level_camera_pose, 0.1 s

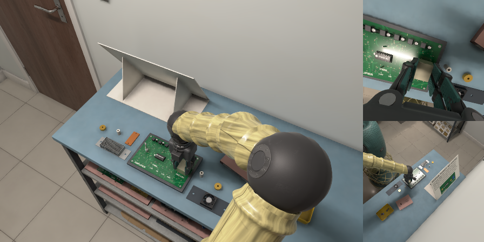R -18 943 533, 0 100 -1, 87 -1 -50, 34. Base. Camera 997, -2 79 61, 100 3 0
R496736383500600499587499450034 B500500500

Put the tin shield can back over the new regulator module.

R495737383500600499587499450000
